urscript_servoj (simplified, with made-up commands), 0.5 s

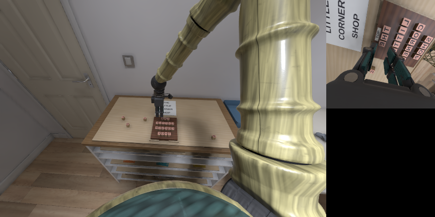R joints 146 14 11 118 -33 -34 -35, 645 -215 102, 0 0 -100, -90 43 0, 30. Torso joints 623. Head -22 41. Camera 128 -32 620, 70 -28 -66, -37 -93 0
servoj([2.5553, 0.2490, 0.1895, 2.0641, -0.5729, -0.6015, -0.6122])
rq_move(187)
set_torso([0.623])
set_head([-0.3837, 0.7176])

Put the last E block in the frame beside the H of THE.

servoj([2.6851, 0.2835, 0.2651, 2.0193, -0.5174, -0.8061, -0.6234])
set_head([-0.3807, 0.7175])
